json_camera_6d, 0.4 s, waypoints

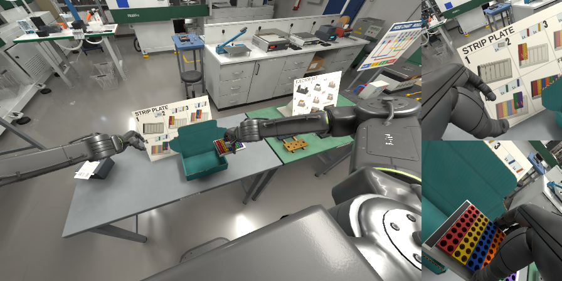R 87 16 647, 0 64 77, -35 -72 60, 81, tips 12 -9 104, 17 86 105, 4 85 105, -10 85 103, -23 81 89. L -292 16 610, 33 43 84, 35 77 -53, 19, tips 13 -16 104, 13 -59 105, 5 -36 62, -9 -34 56, -18 -33 50. Base. Head -19 50. Camera 728, 0 -64 -77
{"right": {"position": [0.087, 0.016, 0.647], "rotation": [-0.937, 0.272, -0.220, -0.350, -0.721, 0.598], "gripper": 0.081, "thumb": [0.012, -0.009, 0.104], "index": [0.017, 0.086, 0.105], "middle": [0.004, 0.085, 0.105], "ring": [-0.010, 0.085, 0.103], "little": [-0.023, 0.081, 0.089]}, "left": {"position": [-0.292, 0.016, 0.610], "rotation": [0.875, -0.473, -0.105, 0.353, 0.770, -0.531], "gripper": 0.019, "thumb": [0.013, -0.016, 0.104], "index": [0.013, -0.059, 0.105], "middle": [0.005, -0.036, 0.062], "ring": [-0.009, -0.034, 0.056], "little": [-0.018, -0.033, 0.050]}, "base": [0.000, 0.000, 0.000], "head": [-0.332, 0.874]}

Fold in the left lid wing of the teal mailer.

{"right": {"position": [0.007, 0.053, 0.693], "rotation": [-0.943, 0.253, -0.214, -0.331, -0.725, 0.604], "gripper": 0.067, "thumb": [0.013, 0.023, 0.107], "index": [0.017, 0.067, 0.108], "middle": [0.004, 0.079, 0.106], "ring": [-0.010, 0.078, 0.104], "little": [-0.023, 0.082, 0.089]}, "left": {"position": [-0.237, 0.002, 0.687], "rotation": [0.842, -0.514, -0.163, 0.327, 0.727, -0.604], "gripper": 0.018, "thumb": [0.013, -0.018, 0.104], "index": [0.013, -0.061, 0.105], "middle": [0.005, -0.036, 0.062], "ring": [-0.009, -0.034, 0.055], "little": [-0.018, -0.033, 0.050]}, "base": [0.000, 0.000, 0.000], "head": [-0.331, 0.874]}
